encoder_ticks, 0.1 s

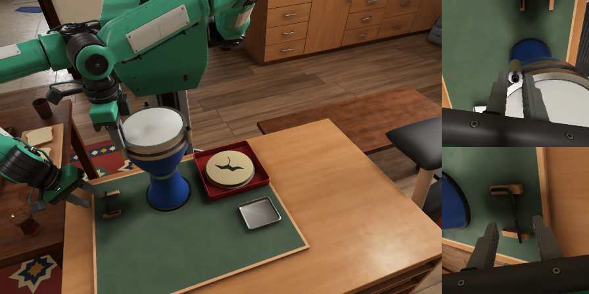R joints 94 68 -111 113 -67 56 27, 498 -258 70, -4 51 -86, 8 -86 -51, 43. L joints 127 -4 -114 78 -47 77 153, 540 -119 297, 0 0 -100, -99 11 0, 18. Torso joints 562. Base. Camera 1113 7 753, -72 14 -68, 23 97 -4
3122,2819,790,3328,1290,2686,2359,43,3492,1998,756,2935,1508,2928,3790,18,562,0,0,2048

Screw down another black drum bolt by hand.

3122,2819,790,3328,1290,2686,2359,43,3491,1997,758,2933,1504,2934,3774,0,562,0,0,2048
